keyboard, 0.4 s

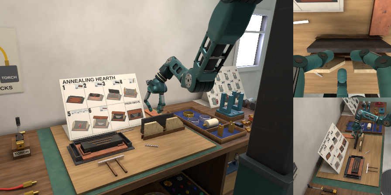R 62 384 1032, -1 100 0, 100 1 2, 35, tips 0 -26 153, 22 13 152, -22 13 152. Base. Camera 1320, 1 30 95, 100 -3 0

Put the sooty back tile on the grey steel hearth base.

> d13 w9 z2
